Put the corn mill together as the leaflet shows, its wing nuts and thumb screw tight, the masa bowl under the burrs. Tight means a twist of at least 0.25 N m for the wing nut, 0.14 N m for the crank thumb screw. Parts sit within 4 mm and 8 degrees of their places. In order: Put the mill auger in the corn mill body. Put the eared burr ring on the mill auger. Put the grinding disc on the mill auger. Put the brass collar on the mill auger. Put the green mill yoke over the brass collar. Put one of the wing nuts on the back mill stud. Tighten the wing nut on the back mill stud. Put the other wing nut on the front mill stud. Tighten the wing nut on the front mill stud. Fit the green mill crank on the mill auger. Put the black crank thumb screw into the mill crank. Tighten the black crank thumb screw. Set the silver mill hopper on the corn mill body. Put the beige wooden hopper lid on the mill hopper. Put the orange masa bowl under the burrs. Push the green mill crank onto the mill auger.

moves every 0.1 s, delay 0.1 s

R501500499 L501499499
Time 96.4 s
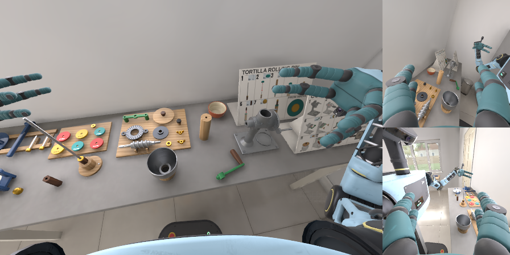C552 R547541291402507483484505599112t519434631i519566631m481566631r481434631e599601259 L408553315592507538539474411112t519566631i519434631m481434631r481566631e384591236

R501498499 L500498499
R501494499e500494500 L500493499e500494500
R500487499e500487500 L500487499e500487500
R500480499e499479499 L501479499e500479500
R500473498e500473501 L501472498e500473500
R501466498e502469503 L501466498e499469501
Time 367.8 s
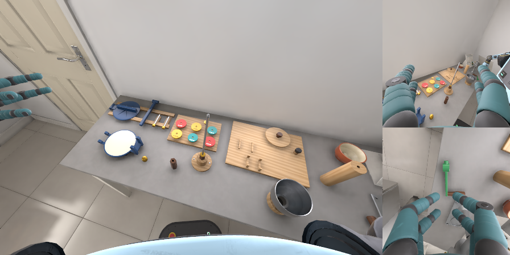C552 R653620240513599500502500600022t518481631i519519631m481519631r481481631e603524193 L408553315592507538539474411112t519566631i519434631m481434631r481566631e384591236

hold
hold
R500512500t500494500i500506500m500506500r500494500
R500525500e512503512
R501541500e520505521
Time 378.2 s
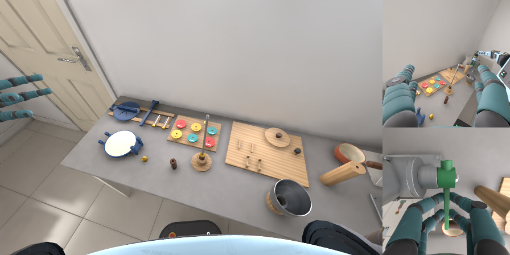C552 R685626280498600495404500529003t518491631i519510631m481510631r481491631e626552240 L408553315592507538539474412112t519566631i519434631m481434631r481566631e384591236

R499501499494501501500
R499500499496501500500
hold
R499499499499500500500
hold
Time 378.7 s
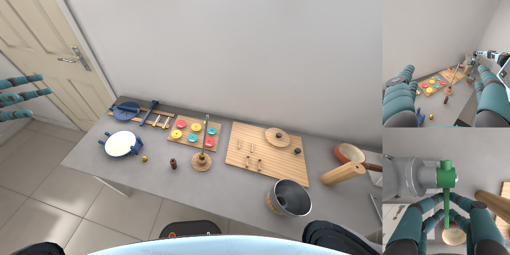C552 R685627280496599486404500530003t518491631i519510631m481510631r481491631e625554247 L408553315592507538539474411112t519566631i519434631m481434631r481566631e384591236

hold
Ri501462473m501462469r501536475
hold
R499499499t500513494i500478489m500478487r500520490
Rt500499500i500499500m500500501r500501500
Rt500498500i500502500m500502500r500498500
Rt500496500i500504500m500504500r500496500
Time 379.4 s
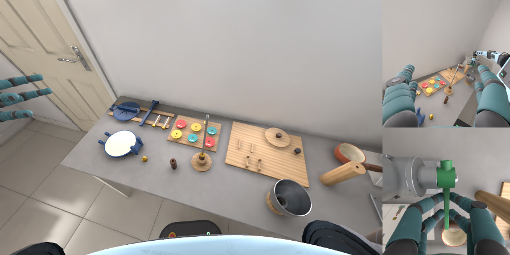C552 R685627280496599485404500529005t518490631i519511632m481511631r481490631e625554248 L408553315592507538539474411112t519566631i519434631m481434631r481566631e384591236

Rt500490500i500510499m500509499r500490499
Rt500489499i500510499r500490499
Rt500493500i500506500r500493500
Ri500502500
R499498499m500501500
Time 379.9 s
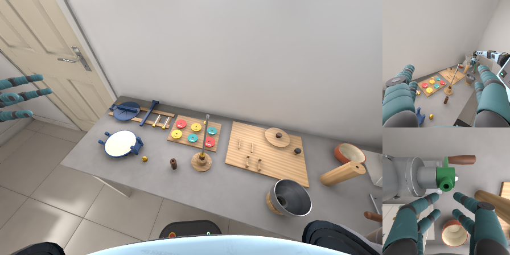C552 R685627280496599485404500530026t518479631i519521631m481520631r481480631e625554248 L408553315592507538539474411112t519566631i519434631m481434631r481566631e384591236

R500496499
R500494500
R500491500
R500489501
R500487501
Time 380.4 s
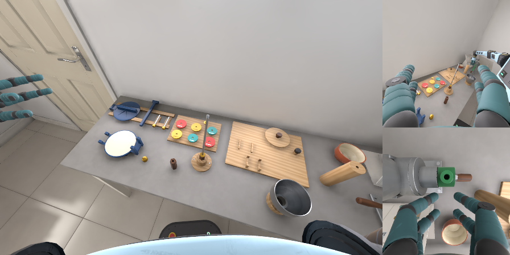C552 R685626280496599485404500530027t518478631i519521631m481521631r481479631e625554247 L408553315592507538539474411112t519566631i519434631m481434631r481566631e384591236

R500489500
hold
R499496499
hold
hold
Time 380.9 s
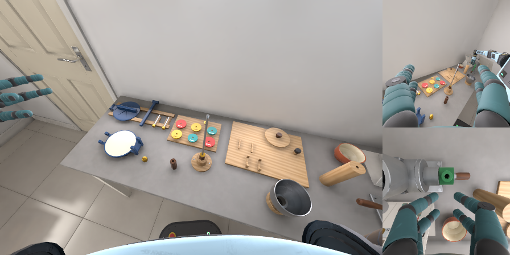C552 R686622280496599485404500530027t518478631i519521631m481521631r481479631e625553247 L408553315592507538539474411112t519566631i519434631m481434631r481566631e384591236

hold
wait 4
R499499500
hold
hold
R487496511501493501500t500502499i500496499m500497499r500504499
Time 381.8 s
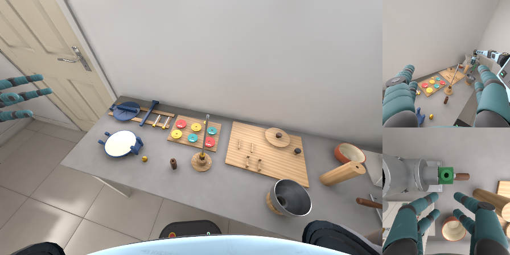C552 R685622281496599485404500529027t518478631i519521631m481521631r481479631e625553247 L408553315592507538539474411112t519566631i519434631m481434631r481566631e384591236

R474494525501485502500t500507498i500488497m500489497r500511497
R459490541502476504500t500503499i500495499m500496499r500505499
R450489551503471504500t500507498i500489496m500489496r500511496
R443490556504467505500t500498502i500505502m500504502r500495502
R440494558504464505500i500506502m500505502r500494502
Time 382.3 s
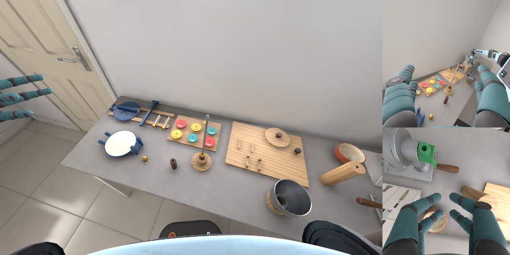C552 R674619294496599486400497505011t518485629i519512629m481512628r481488629e625552245 L408553315592507538539474411112t519566631i519434631m481434631r481566631e384591236

R438502557505462505500
R437511555505461504500
R438525551506460503500
R440536545507461502500
R444546538508462501500
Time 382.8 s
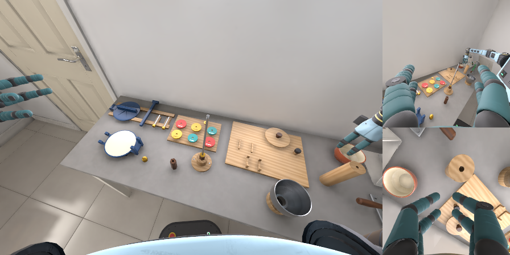C552 R650623316498600491411494454022t518481632i519519631m481519631r481481631e625553250 L408553315592507538539474411112t519566631i519434631m481434631r481566631e384591236

R449550532508464501500
R457547525507469500500
R465539519506476500500
R478525511504485500500
hold
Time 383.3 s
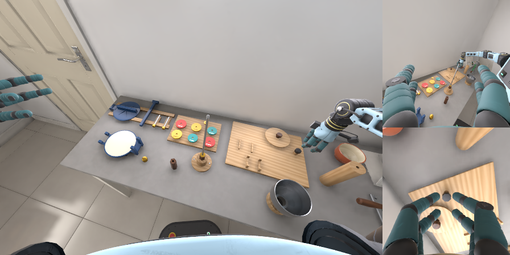C552 R633640328500600499439499421022t518481632i519519631m481519631r481481631e622557258 L408553315592507538539474411112t519566631i519434631m481434631r481566631e384591236

R496504501501497500500
hold
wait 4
R501500499
hold
hold
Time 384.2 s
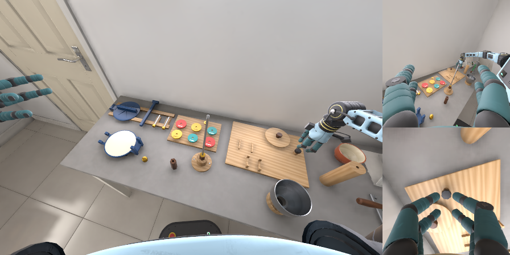C552 R631642330500600500443500418022t518481632i519519631m481519631r481481631e622558259 L408553315592507538539474411112t519566631i519434631m481434631r481566631e384591236

hold
R500503499500495500500
R500507499501490500500
R500512498501485500500
R500516498501482500500
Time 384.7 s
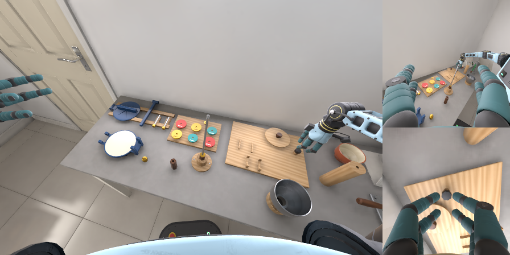C552 R631644330500600500447500415022t518481632i519519631m481519631r481481631e622559260 L408553315592507538539474411112t519566631i519434631m481434631r481566631e384591236

R500520498500483499500
R500523499500486499500
R500523499500491500500
R500522499
R500515499
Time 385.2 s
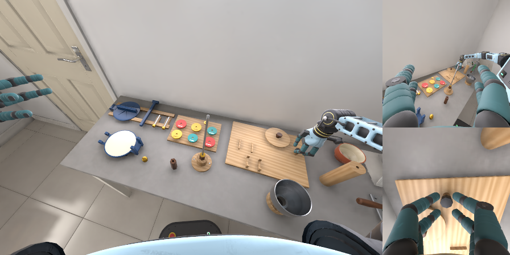C552 R631652329500600500465500406022t518481632i519519631m481519631r481481631e620562262 L408553315592507538539474411112t519566631i519434631m481434631r481566631e384591236

hold
hold
hold
hold
Rt500506499i500495500m500495500r500505500
hold
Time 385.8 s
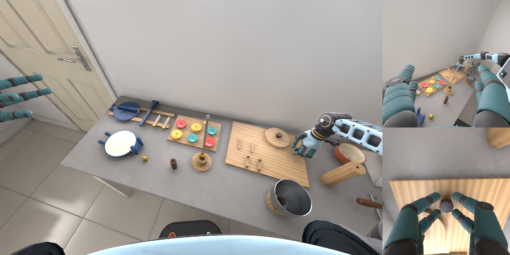C552 R631655329500600500466500406022t518481632i519519631m481519631r481481631e619563263 L408553315592507538539474411112t519566631i519434631m481434631r481566631e384591236

Rt500506500i500495500m500495500r500505500
Rt500505500i500495500m500495500r500505500
Rt500505500i500495500m500495500r500505500
Rt500505500i500495500m500495500r500505500
Rt500505500i500495500m500495500r500505500
